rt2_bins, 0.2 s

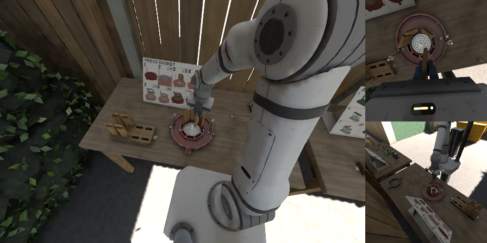R 419 182 218, 0 2 -100, -14 -99 -2, 13. Base. Camera -8 165 784, 54 12 -83, 22 -98 0

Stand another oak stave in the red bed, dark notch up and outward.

0 140 105 114 128 128 152 255 128 128 128
